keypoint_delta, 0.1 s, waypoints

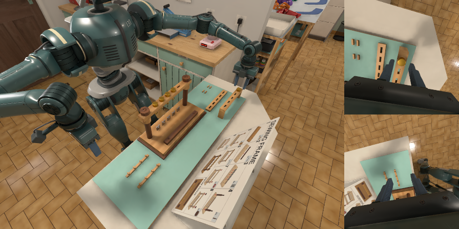R -265 470 292, 0 100 0, -78 0 63, 48. L 366 589 754, 0 100 0, 78 0 -63, 40. Base. Camera 712, -1 74 68, 100 2 0

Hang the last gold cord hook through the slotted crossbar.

R500500500500499500501499501 L499509499501501500501501501 B500500500
